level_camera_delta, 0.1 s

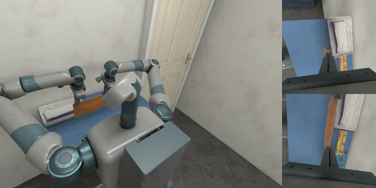R -173 637 852, -18 95 24, -60 -30 74, 2. L -330 637 726, -19 95 23, -60 -30 74, 3. Base. Camera 1620, 8 57 82, 99 -14 0

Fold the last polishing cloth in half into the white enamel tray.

R452496488502500502498 L451496487502500502503 B500500500
